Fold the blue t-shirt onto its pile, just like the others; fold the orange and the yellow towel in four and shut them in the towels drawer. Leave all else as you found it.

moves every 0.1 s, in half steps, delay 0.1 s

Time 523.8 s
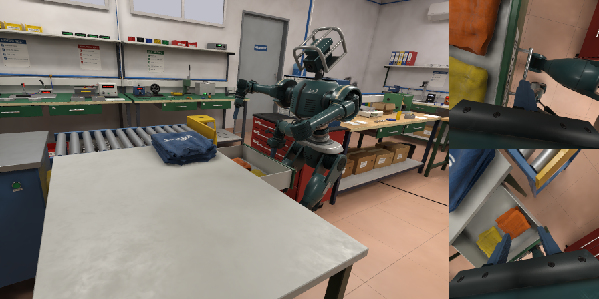C519 R519579638483598487499513599056e548536717 L578632605488598513586504551000e590565525

L484500493
L477500487498500502500
L471500482496500504500
L469500482496500504500
L469500482496498506500
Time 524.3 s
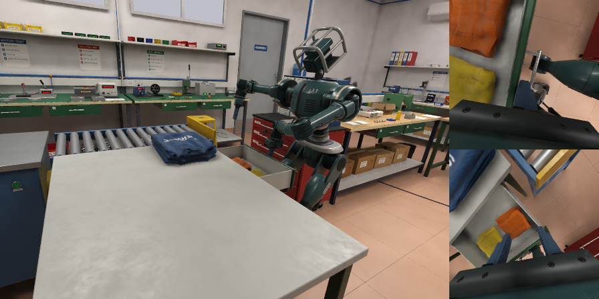C519 R519579638483598487499513599056e548536717 L573632603486598512586506551000e590564524

L459500476494498508500
L450500471493498510500
L450500471493498510500
L451500473491496512500
L451502473491496512500
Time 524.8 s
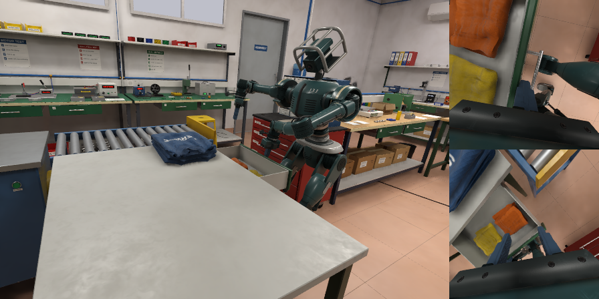C519 R519579638483598487499513599056e548536717 L568632599484598509585509551000e590562522

L451502473491498512500
L450502471491498512500
L451502473491498512500
L451502473493498512500
L451502473493500512500
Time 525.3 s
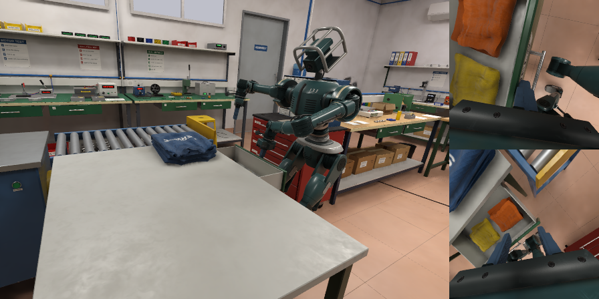C519 R519579638483598487499513599056e548536717 L559632594478597503584517552000e590560522

L449502473491498512500
L451502473491498512500
L451502473491500514500
L451502473491500514500
L451502473491498514500
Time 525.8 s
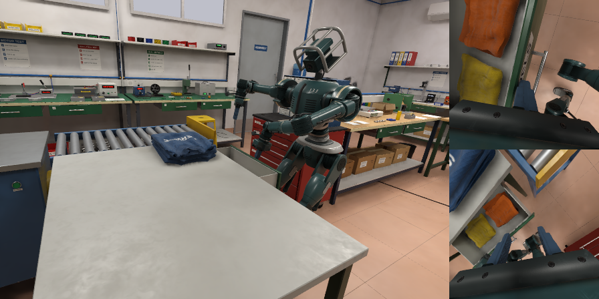C519 R519579638483598487499513599056e548536717 L551632589472596499582524552000e589558522

L451502473489498513500
L451502473489498513500
L451502473491500514500
L451502475491500514500
L451502475491500514500
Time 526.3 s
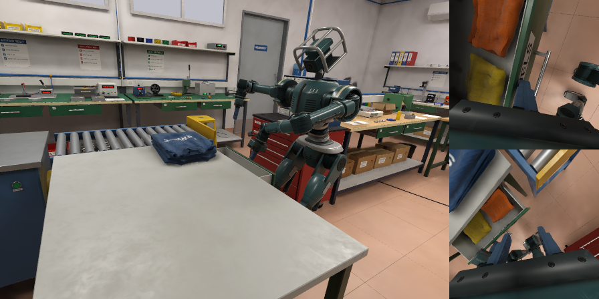C519 R519579638483598487499513599056e548536717 L542632584464593491579535551000e588557523

L451502475491500516500
L451502475491500516500
L451502475491498514500e493494510
L451502475491500514500e491492512
L453500475491500514500
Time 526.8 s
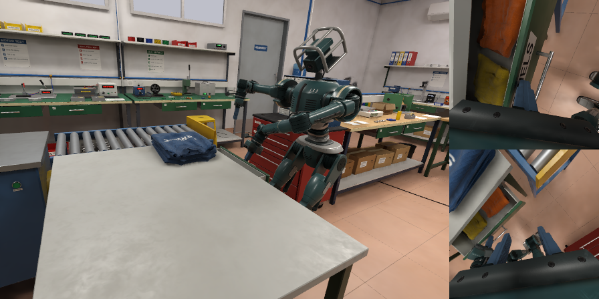C519 R519579638483598487499513599056e548536717 L533632579457589484574545549000e587556525

L453500477491500512500
L451500477491500514500
L451500477491500514500
L453500477491500514500
L453500477491502514500
